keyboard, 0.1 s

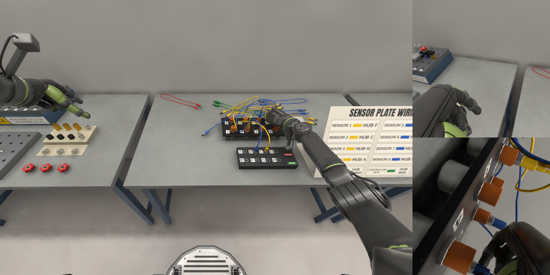R 353 528 638, 36 32 88, -93 1 37, 1, tips 17 35 107, 18 57 109, 7 45 63, -10 43 56, -22 42 51. L -362 282 372, 36 88 30, 64 0 -77, 48, tips 15 -4 124, 15 -90 125, 7 -44 75, -10 -40 66, -21 -39 59. Base. Head 0 48. Camera 619, 0 74 67, 100 0 0

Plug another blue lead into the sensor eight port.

R> x1 L> x1
